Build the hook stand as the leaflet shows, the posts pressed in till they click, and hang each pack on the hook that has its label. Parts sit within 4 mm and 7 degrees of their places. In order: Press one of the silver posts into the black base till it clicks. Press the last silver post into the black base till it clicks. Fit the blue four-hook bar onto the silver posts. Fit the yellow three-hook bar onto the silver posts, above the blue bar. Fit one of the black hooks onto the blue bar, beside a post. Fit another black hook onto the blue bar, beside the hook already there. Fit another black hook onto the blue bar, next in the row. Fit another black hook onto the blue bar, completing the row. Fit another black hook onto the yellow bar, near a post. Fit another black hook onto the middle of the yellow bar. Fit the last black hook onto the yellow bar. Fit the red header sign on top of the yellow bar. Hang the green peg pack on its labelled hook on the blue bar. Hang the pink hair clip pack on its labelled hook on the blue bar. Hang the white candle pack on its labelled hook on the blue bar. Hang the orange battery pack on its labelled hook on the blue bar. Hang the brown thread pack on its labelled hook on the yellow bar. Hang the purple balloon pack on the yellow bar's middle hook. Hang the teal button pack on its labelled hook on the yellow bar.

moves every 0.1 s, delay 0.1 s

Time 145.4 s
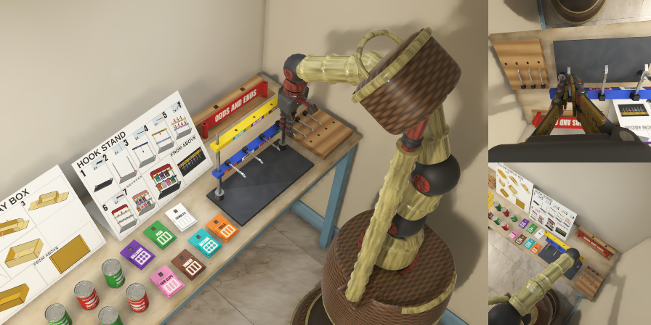C551 R538826549498600509430505428004e600709473

hold
hold
R501499500500500500510
R501499500500500500508
hold
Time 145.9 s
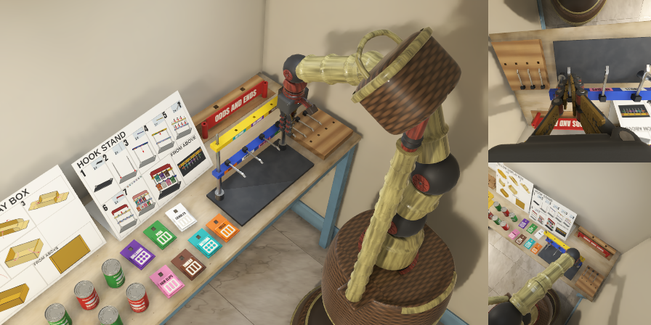C551 R538826549498600508430505428004e600709473

R501498500
hold
hold
hold
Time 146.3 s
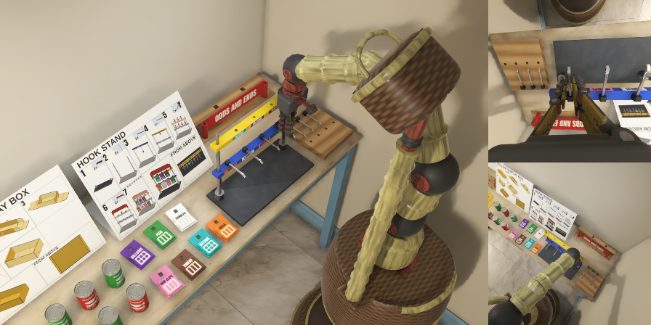C551 R537826549498600508430505428014e600709473

hold
R503494498
R505485496
R513480498
R524482503
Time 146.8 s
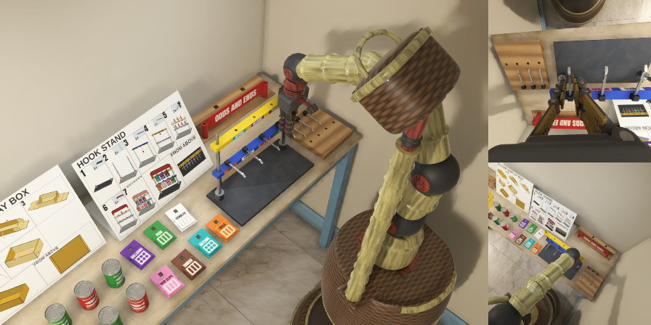C551 R538823548498600509430505428014e603708470

R532491515
R535502530500500501500
R533515539499499502500
R529526538499499502500
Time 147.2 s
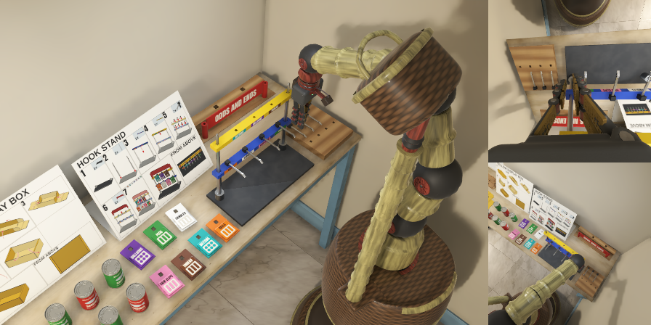C551 R551821557496600508431503428014e604708473

R520536533500499502500
R508542529501499502500
R498544524
R491540519501500501500
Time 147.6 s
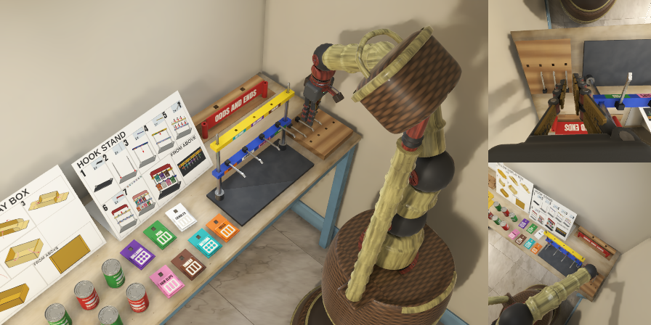C551 R558837571493600507432500427014e599713488

R489532513
R491521508
R495512504
hold
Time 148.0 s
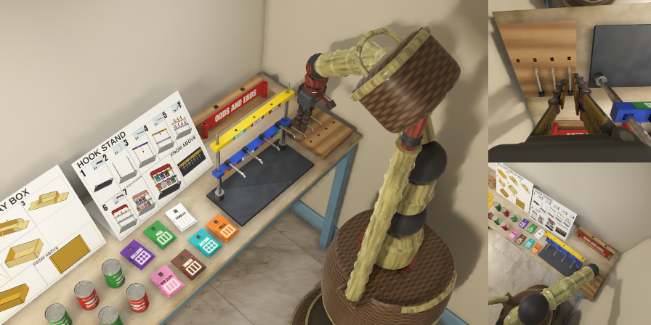C551 R554850576492599507432500427014e595717496

hold
R500499499
hold
hold
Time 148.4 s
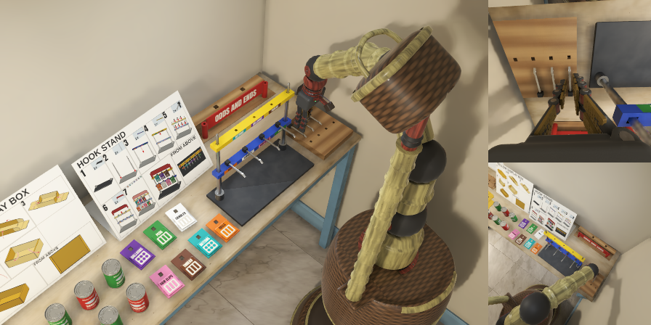C551 R554850577492599507432500427014e595717496

hold
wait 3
R500504501
R499511502
R498515503
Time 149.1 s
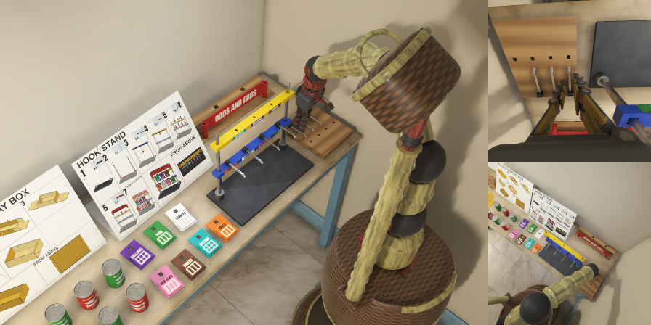C551 R553852577492599507432500427014e594718498

R497515503
R498512501
R499509500
R500503500
